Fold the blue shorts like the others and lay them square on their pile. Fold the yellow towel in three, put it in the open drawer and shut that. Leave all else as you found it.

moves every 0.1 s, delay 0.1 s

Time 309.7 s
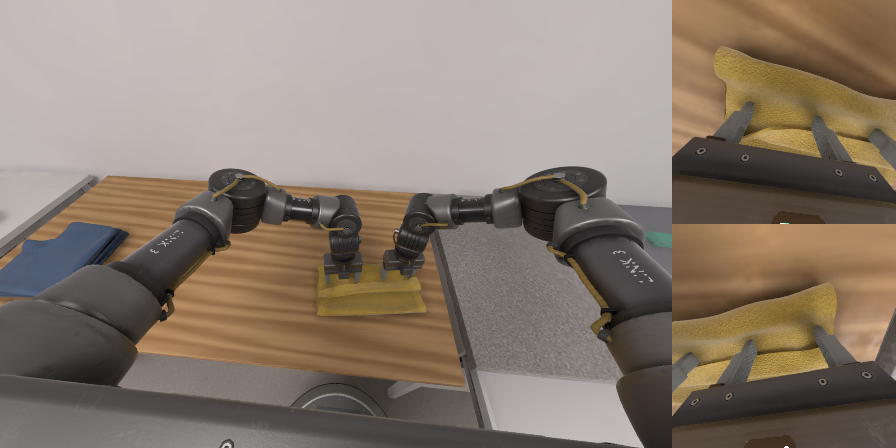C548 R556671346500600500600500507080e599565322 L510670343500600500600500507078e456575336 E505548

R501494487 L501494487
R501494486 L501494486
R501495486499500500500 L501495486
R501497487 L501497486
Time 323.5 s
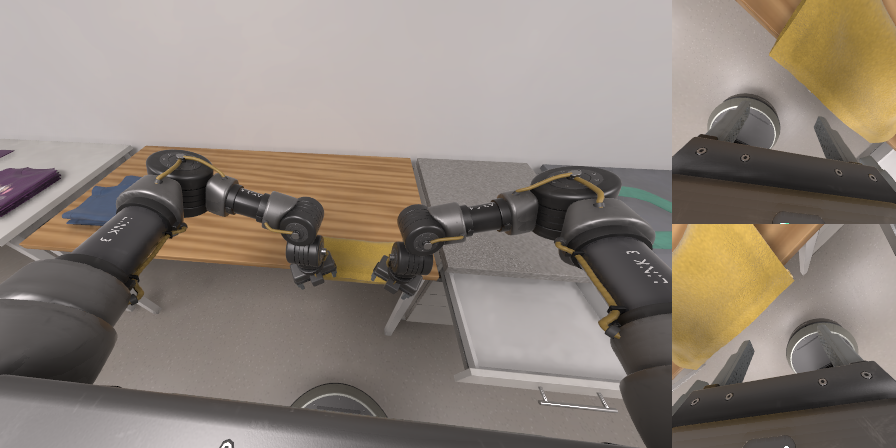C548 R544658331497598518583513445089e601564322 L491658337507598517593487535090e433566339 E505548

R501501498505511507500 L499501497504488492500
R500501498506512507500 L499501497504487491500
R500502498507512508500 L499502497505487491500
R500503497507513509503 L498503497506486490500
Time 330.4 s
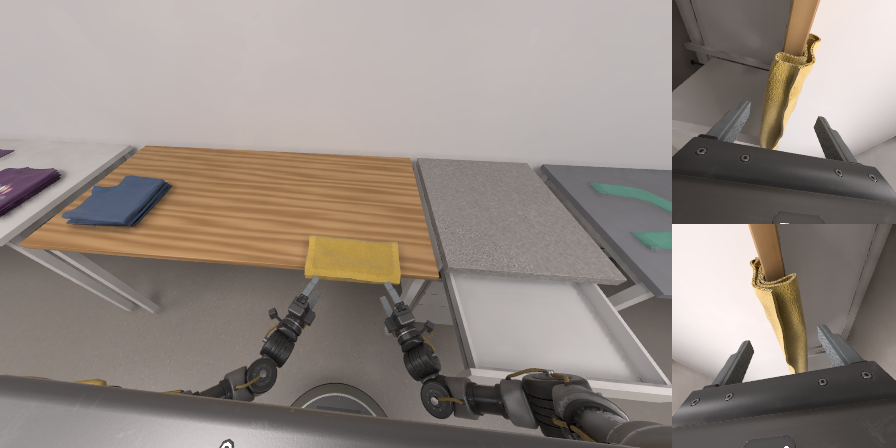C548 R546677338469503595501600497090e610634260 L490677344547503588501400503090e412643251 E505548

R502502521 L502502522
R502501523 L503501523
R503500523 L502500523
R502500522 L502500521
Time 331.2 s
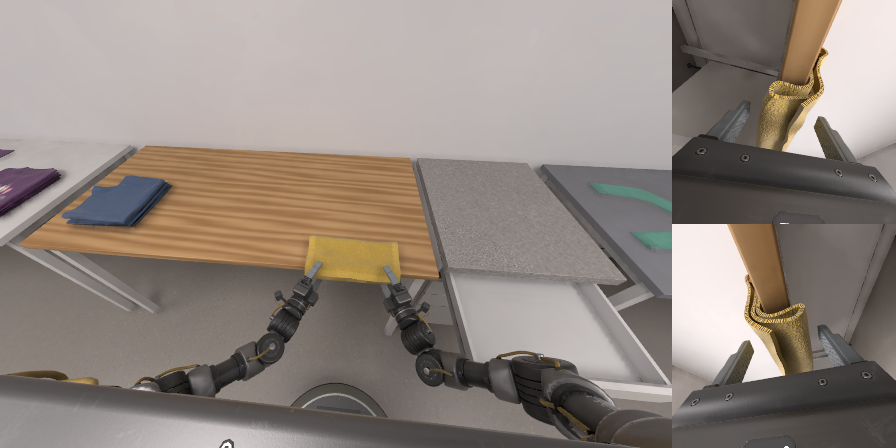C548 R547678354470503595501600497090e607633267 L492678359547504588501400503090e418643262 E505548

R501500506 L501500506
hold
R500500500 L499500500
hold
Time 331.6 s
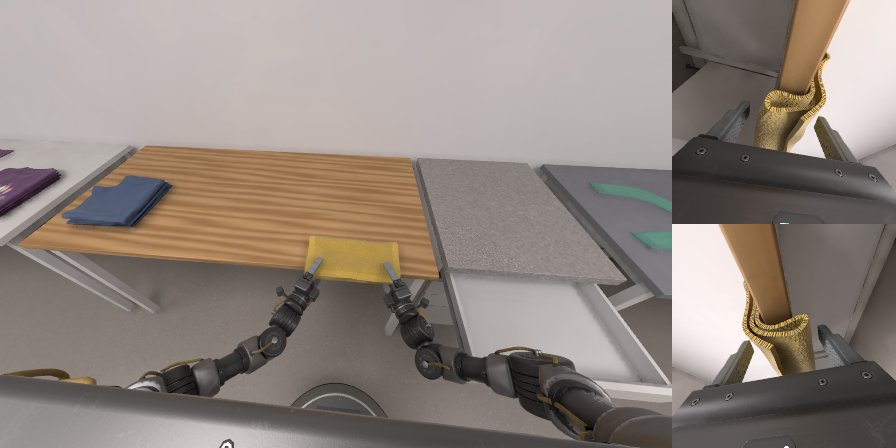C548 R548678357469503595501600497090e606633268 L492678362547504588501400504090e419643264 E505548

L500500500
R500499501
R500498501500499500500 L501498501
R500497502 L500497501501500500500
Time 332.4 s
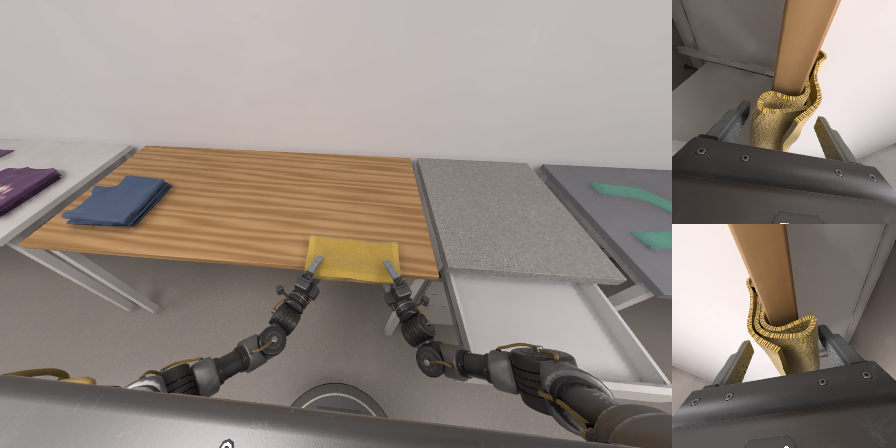C548 R548677357469504595501600497090e607632270 L492677363547503588501400503090e419643264 E505548

R500494500 L500494499
R500494499 L500494498
R500495498 L500496498
R500496496 L500496497
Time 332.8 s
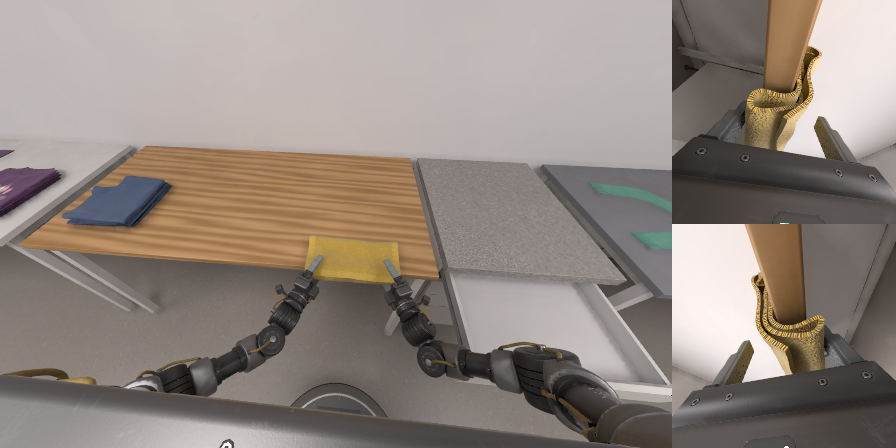C548 R548675357469504595501600497090e608631270 L492675363547504588502400503090e418643264 E505548

R500497495 L499497495
R499498494 L499498494
R499498494 L499498493
R499498493 L499497494
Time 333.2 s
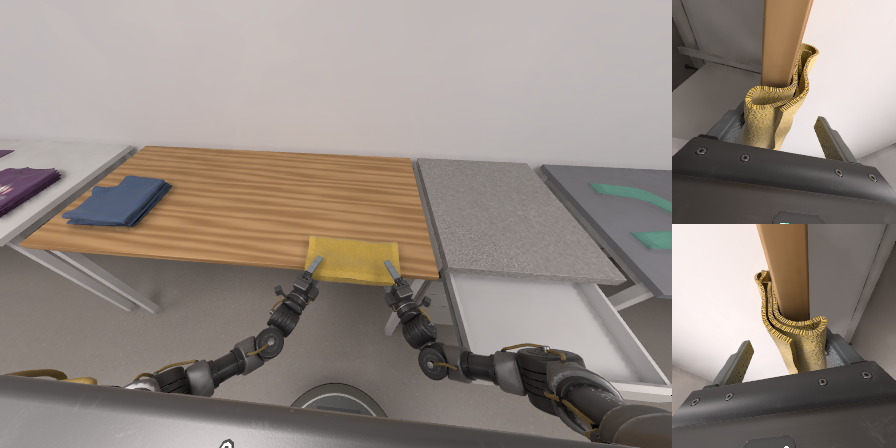C548 R548674356469504595501600497090e610630269 L492674361547504588502400503090e416643263 E505548

R499498493 L499497494
R499497494 L499497494
R500497494 L500497494
R500497494 L499497494
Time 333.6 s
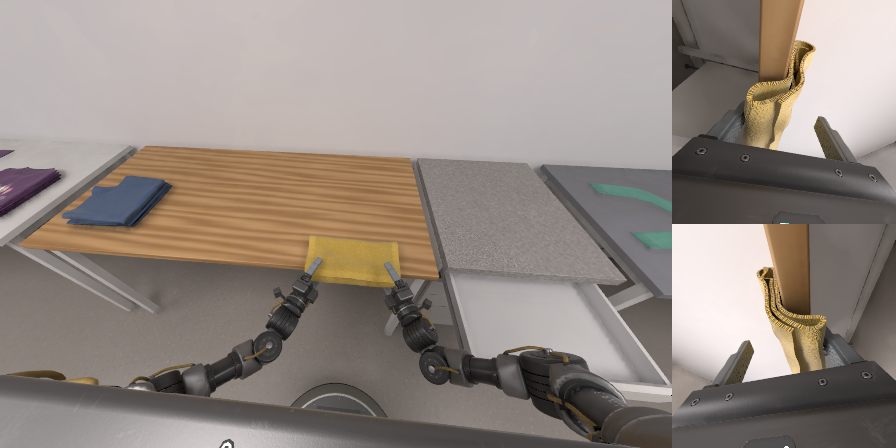C548 R547673353469503595501600497090e611630268 L492673358547504588502400503090e415643261 E505548

R499496495 L499496495
R499495496 L500495496
R499494497 L500494498
R500494498 L500494498
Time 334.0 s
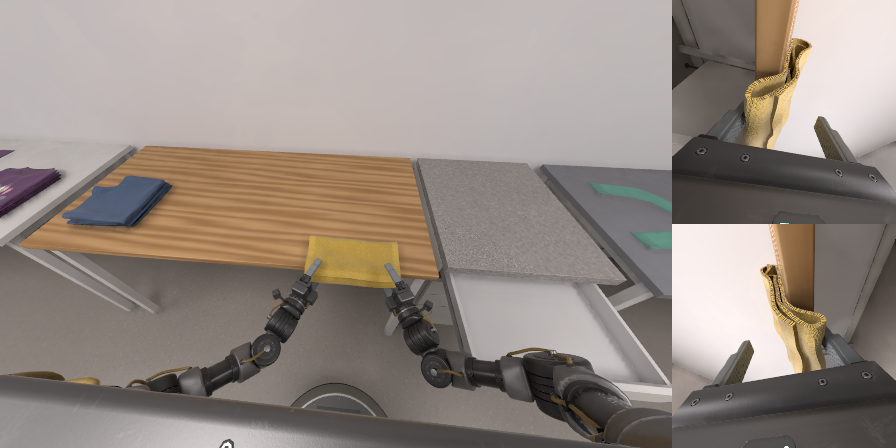C548 R547671351469504595501600497090e612630267 L491671357547504588502400503090e414643260 E505548

R500494499 L499494499
R500493499 L500494499
R500493499 L500493499e496499503
R500493500 L500493499
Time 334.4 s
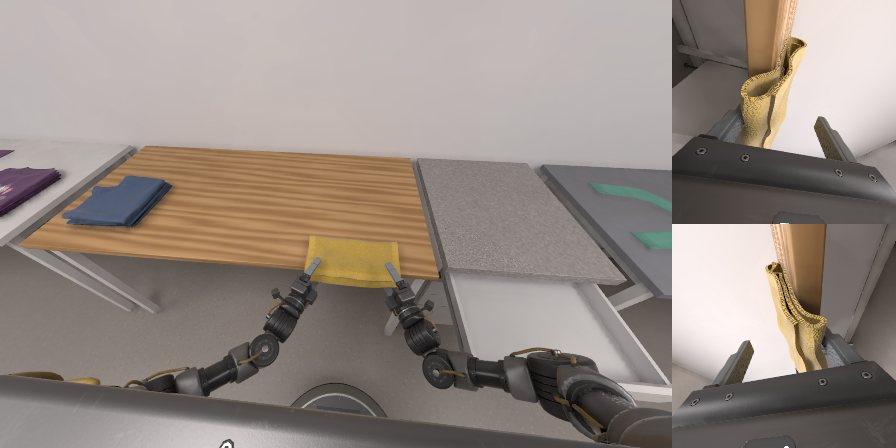C548 R547669351469504595501600497090e613629267 L491669356547504588502400503090e412642260 E505548

R500494500 L500493500
R500493500 L500494500
R500493500 L500493500
R500494501 L500494501
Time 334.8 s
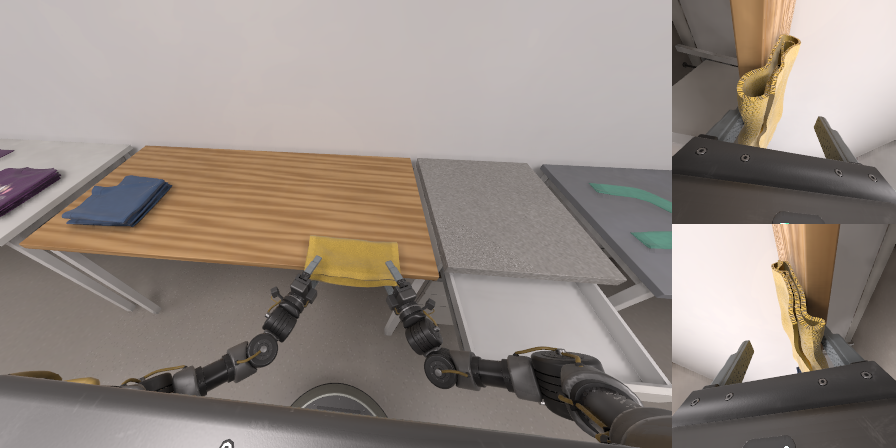C548 R547666351469504595501600497090e615628268 L491666356547504588502400503090e411642260 E505548

R500495501 L500495501
R500496502 L500495502
R501496502 L500496501
R500496501 L500496502
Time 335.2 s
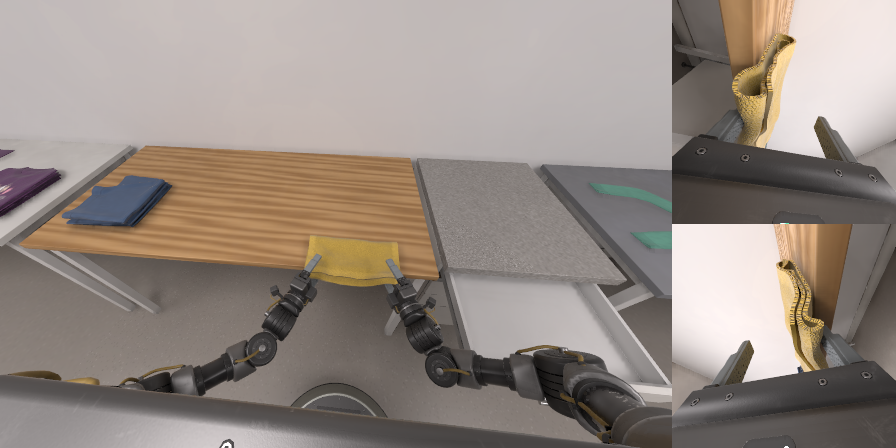C548 R547664351469503595501600497090e616628268 L491664356547504588502400503090e410642261 E505548

R500496501 L500497501
L500497501
hold
R500500500
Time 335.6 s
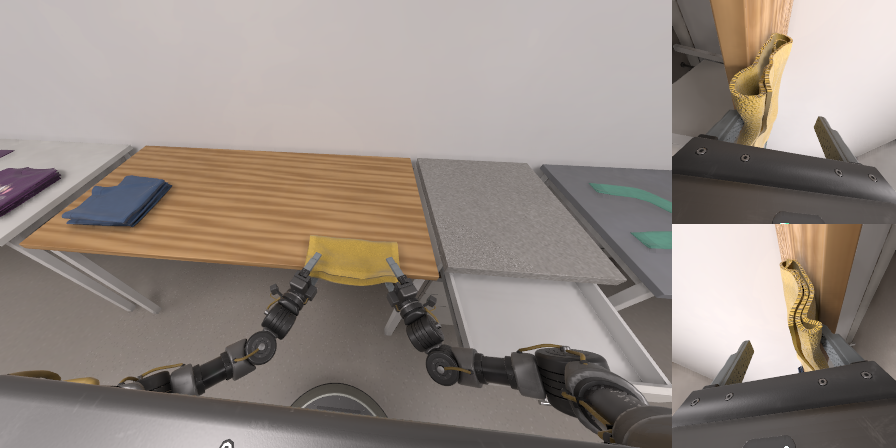C548 R547663352469503595501600497090e616627268 L491663357547503588502400503090e410641261 E505548

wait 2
R500502500500500500482 L500502500500500500482
R500504500500500500473 L500504500500500500473
R500505500 L500505500
R500505500500500500472 L500505500500500500477
R500506500 L500506500
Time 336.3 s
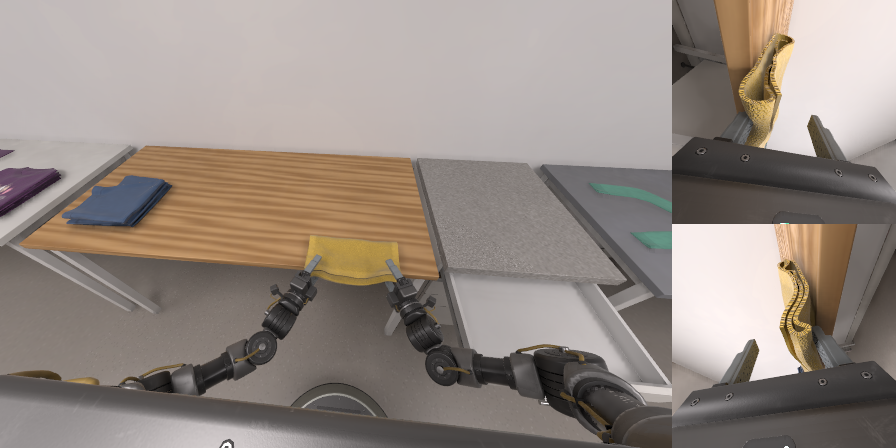C548 R547664352469503595501600497068e616627268 L491664357547503588502400503063e410641261 E505548

R500506499500500500492 L500506500500499500491
R500505499 L500506500
R500505500500500500491 L500505500500500500491
R500505500 L500505500
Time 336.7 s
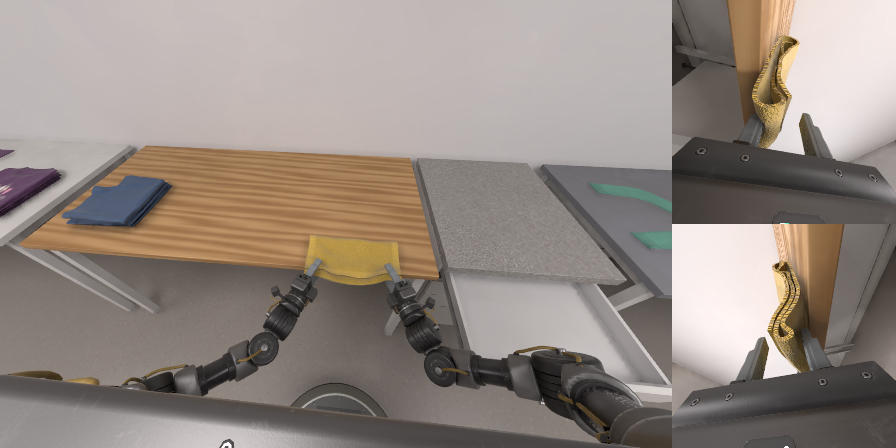C548 R547666351469503595501600497046e615628268 L491667357547504588502400503046e412642261 E505548

R500506500500500500491e496501503 L501505500500500500491
R500505500 L501505500
R500505500 L500505500
R500505500500501500500 L500505500
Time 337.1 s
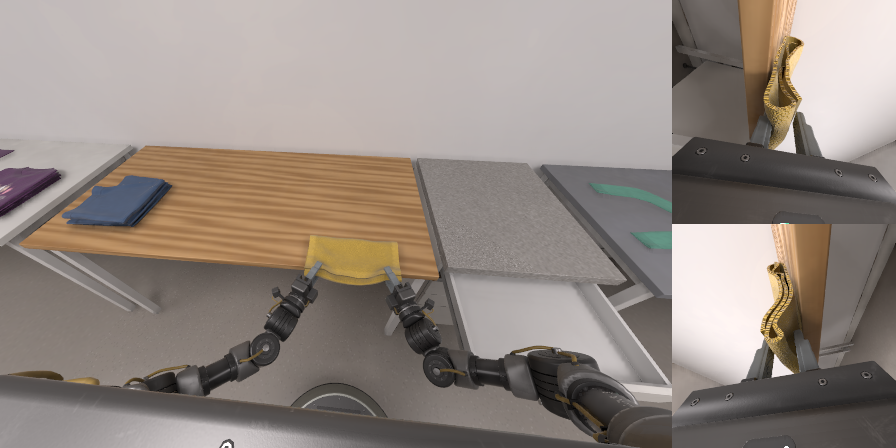C548 R547669352469503595501600497028e614629268 L492669357547503588502400503028e413642261 E505548

R500505500 L500505500
R500503500 L500504500
hold
R500501500
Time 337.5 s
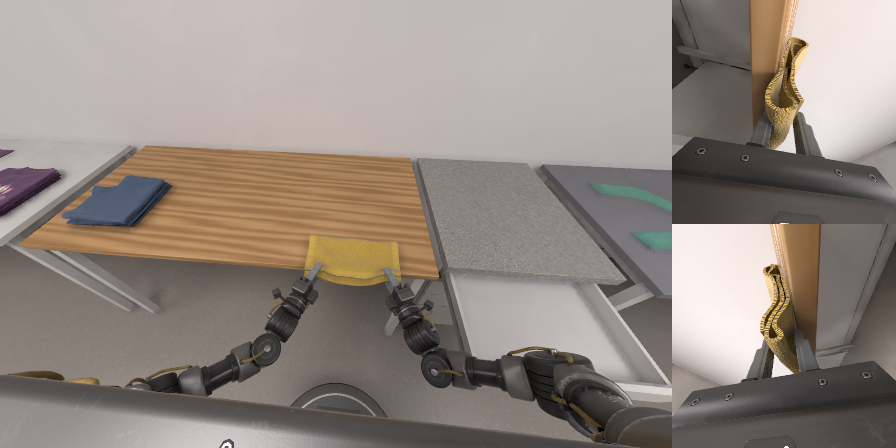C548 R547670352469503595501600497028e612630268 L492670357547504588502400503028e413643261 E505548

hold
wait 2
R500500499496500499495 L500499499497500501496
R500499498493500498490 L499499498494500502492
R500498497491500497500 L499499497492500504500
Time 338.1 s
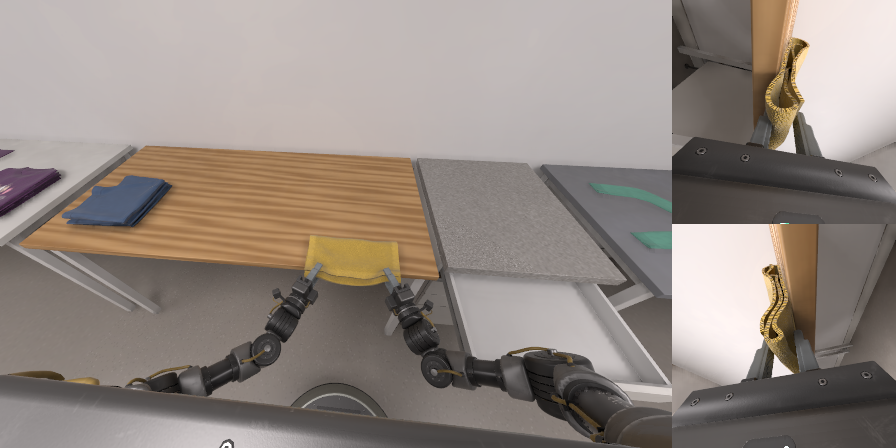C548 R547671351469505595501600495024e613629268 L492671357547505588502400504028e413642261 E505548

R499499497491499497496 L500500497491500504495
R499500497491499497500 L500499497491500504500
R500500497491500497494 L499499497491500504492
R500499497491500497500 L499499497492500505500
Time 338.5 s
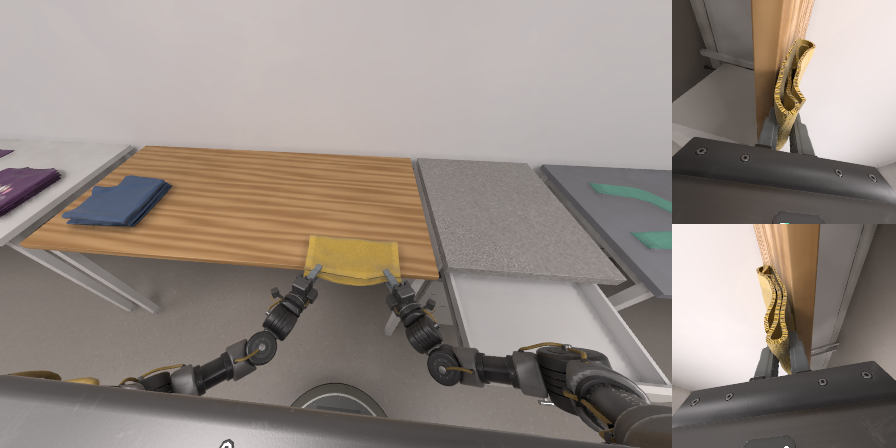C548 R547670350469517594505598484015e618626269 L491670356546517587507401515015e410641261 E505548

R500499497491500497495 L500499497492500504500
R500499497491500497495 L500500497492500504500
R499499497492500497495 L500500497492501504500
R500499498494500498495 L499500498494500503500
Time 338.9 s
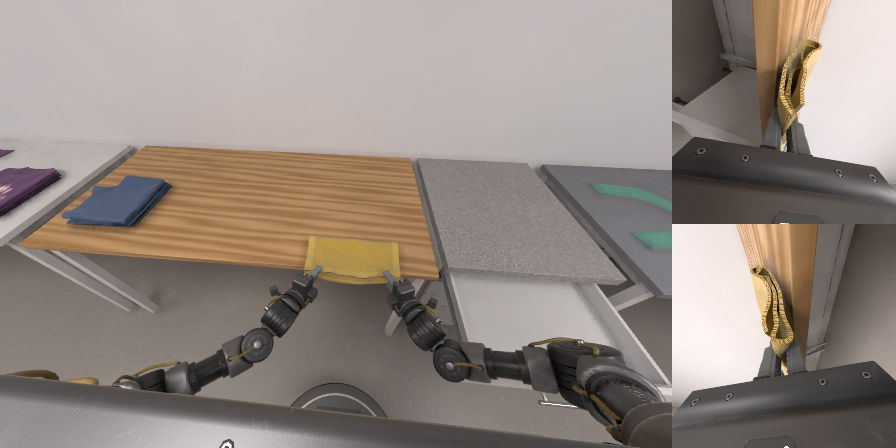C548 R547670349470529591509596472009e621623271 L491670355545529585513404526008e408640262 E505548

R500500499
hold
hold
hold
hold
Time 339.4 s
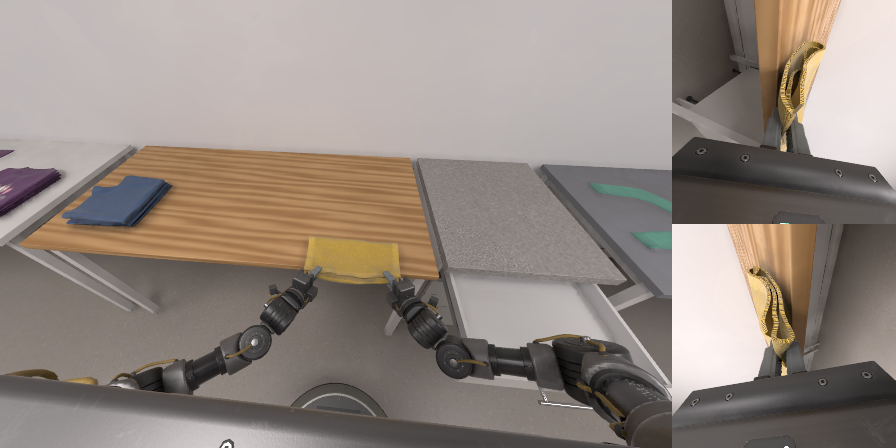C548 R547670349471534589510594467008e623621271 L491670354544534583515406530008e407640263 E505548

hold
R500497500498500501500 L500496500498500499500
R500493500496501503500 L500493500496500498500
R500490501495501504500 L500490501494499497500
R500490501495501504500 L500490501493499497500
R500490502494501504500 L500489501493499497500
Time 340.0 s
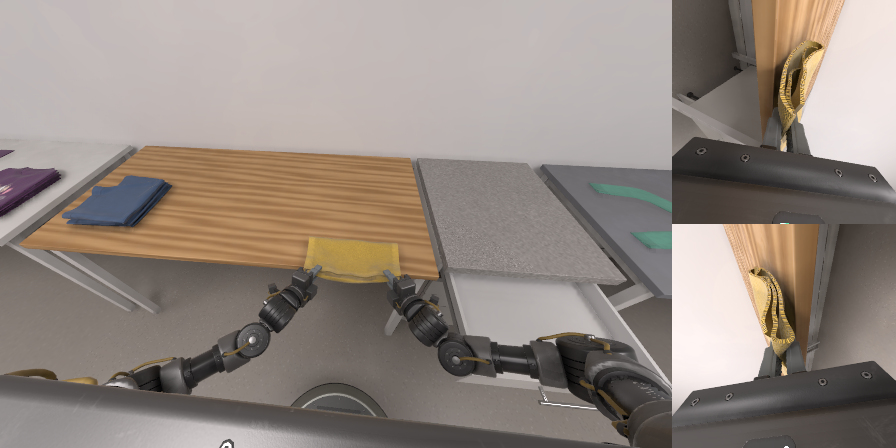C548 R547668349471537588507593464008e624620272 L491668354545537582513407534008e406639263 E505548

R500488502493501504500 L500488501493499497500
R501486502492502504500e510484510 L500486502492499497500
R501485502491502504500 L500485503491498497500
R500484503490502504500 L501483503490499498500
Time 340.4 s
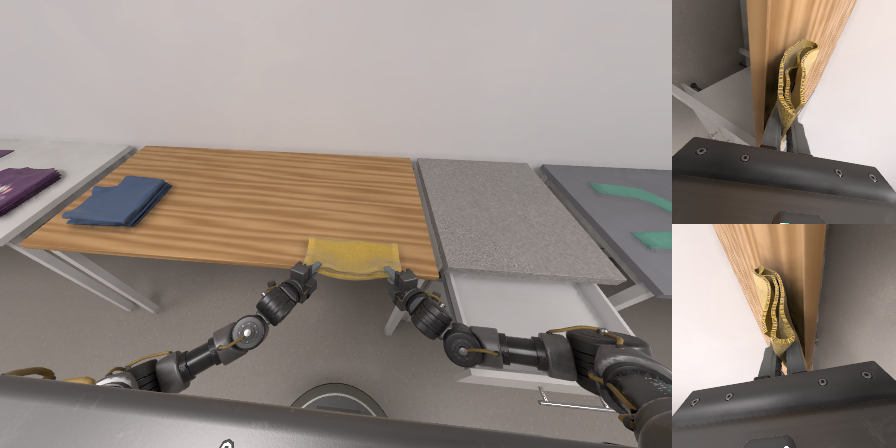C548 R547664350470542585502590456008e627615274 L491664355545542579509410543008e404638266 E505548

R499483504489501504500 L502483504489499499500
R500482505488501503500 L501482505488499500500
R500481506488501502500 L501481506487498501500
R500480507487502500500 L501480507487498502500
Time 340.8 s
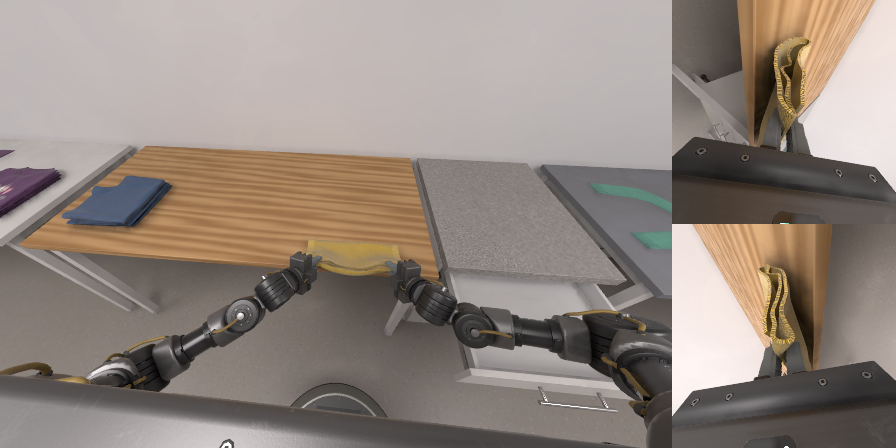C548 R547657351469552580496583444008e632607279 L492657356544552573506417556008e403635274 E505548

R500481507487501499500 L501481507487499503500e504481546
R501481507487501499500 L502481507487499503500e509477554
R501483506487501499500 L501483507488499503500e514472557
R502484506486502498500 L500484507488499502500e520468557
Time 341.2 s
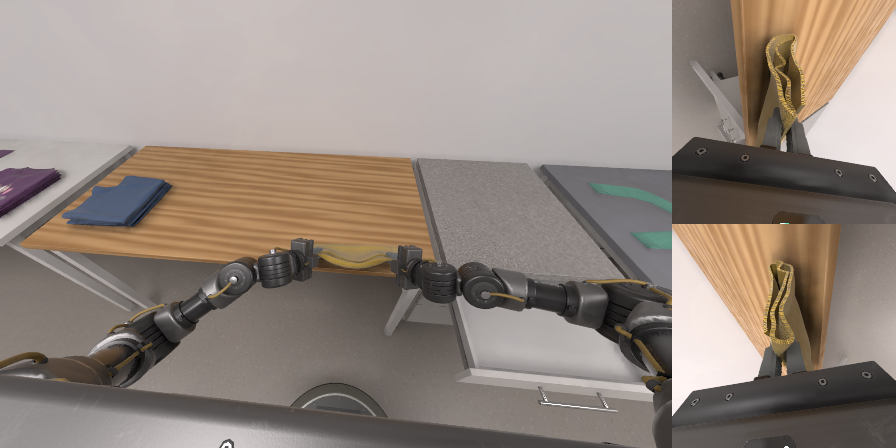C548 R547650354471564571495574432008e633595289 L492649359541565564508427568008e404629290 E505548

R502483507485502498500 L500483507486499503500e521459563
R501481508484502498500 L501482507484499503500e517443567
R501482507484502499500 L500482508484498504500e508429565
R501482506484501499500 L499483507484498505500e503426555
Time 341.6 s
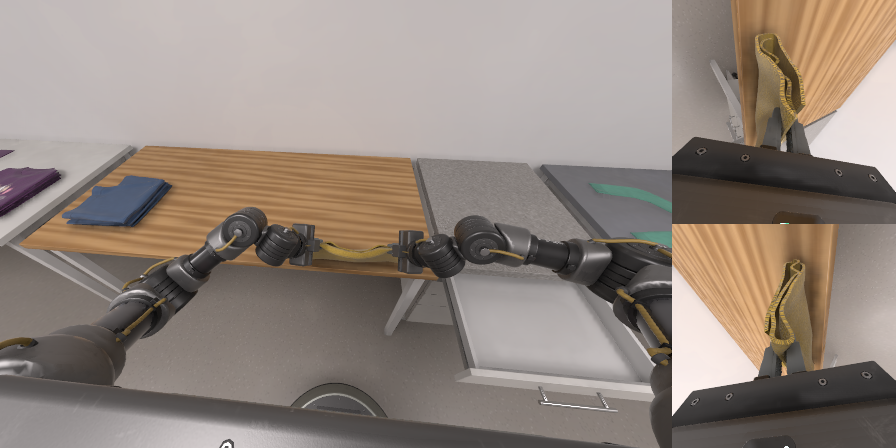C548 R548643357473576560494561421008e629582301 L493642362538575554508439579008e411614312 E505548

R501483504486501499500 L499483505485498504500e504433542
R500482503488501498500 L499483502487499504500e505444530
R500484500489501498500 L499483500489499503500e504454521
R499484499491501499500 L499484499491500502500e504462515
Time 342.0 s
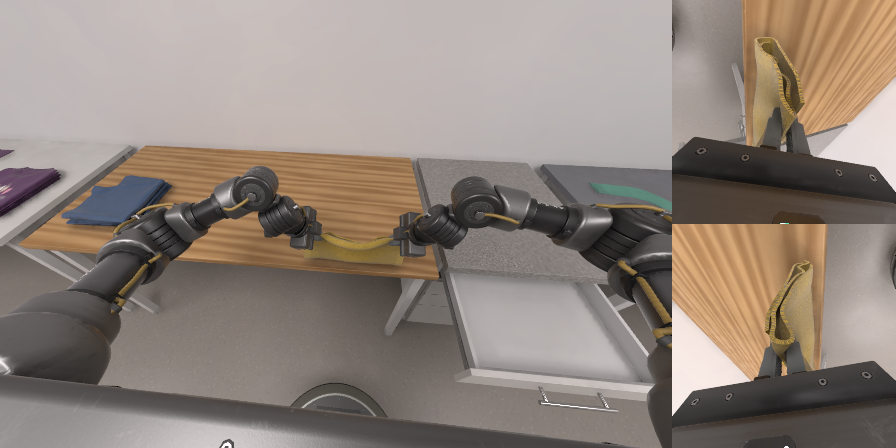C548 R548636359475585546493545411008e623571309 L492636364532586541509455589008e412589329 E505548

R500486498493501500500 L500485498493500501500e503469511
R500486498494500500500 L500486498494500501500e503473509
R500486498495500499500e496483505 L501486497495500501500e502477507
R499487498496500499500e496481505 L500487497495500501500e503479506
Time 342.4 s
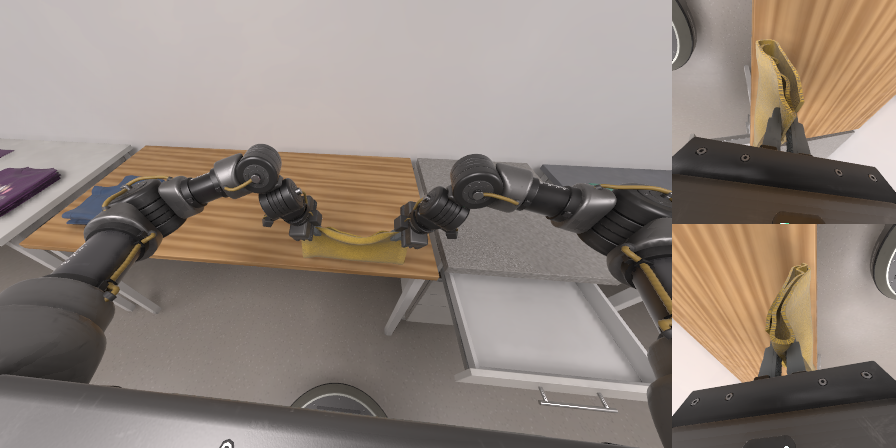C548 R548630358476590537493536407008e621564312 L492630364530590532510464593008e413576333 E505548

R499488498496500499500e497481504 L500488498496500501500e502481505
R500490498e498484502 L499490498497500501500e502483504
R500494499498500500500e500489501 L500493499
hold
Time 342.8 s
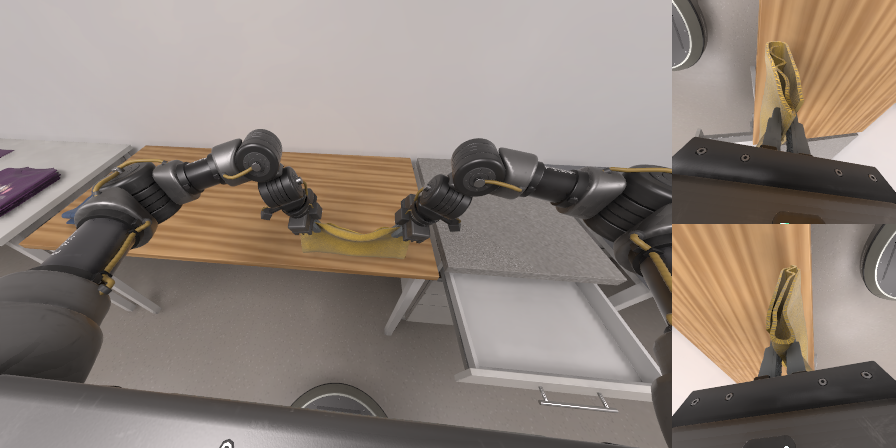C548 R548626358477592533493532406008e620557313 L492625363529592528510468594008e414569335 E505548

R500500499
L500500500
hold
hold
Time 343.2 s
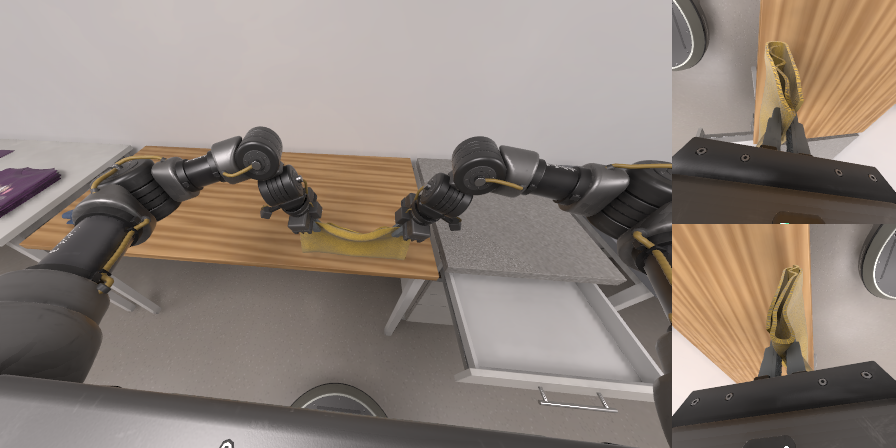C548 R548625357477592532493532405008e620556313 L492625363529592527510469595008e414568336 E505548

hold
hold
hold
hold
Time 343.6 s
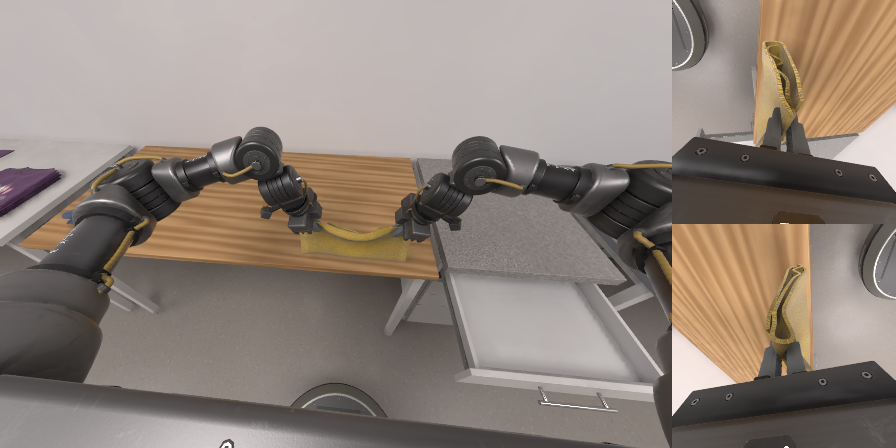C548 R548625358477592532493532405008e620556313 L492625363529592527510469595008e414568336 E505548

hold
hold
hold
hold
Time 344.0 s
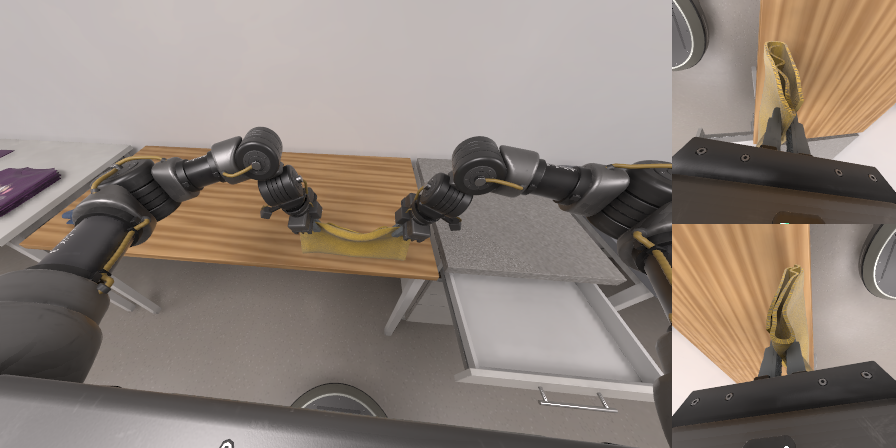C548 R548625357477592532493532405008e620556313 L492625363529592527510469595008e414568336 E505548

hold
hold
hold
hold
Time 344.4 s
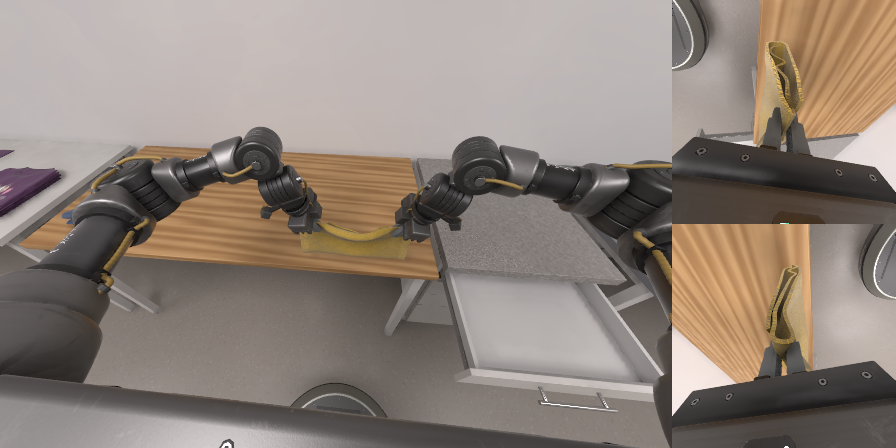C548 R548625357477592532493532405008e620556313 L492625363529592527510469595008e414568336 E505548

B500500497
B500500492
B500500484
B500500477
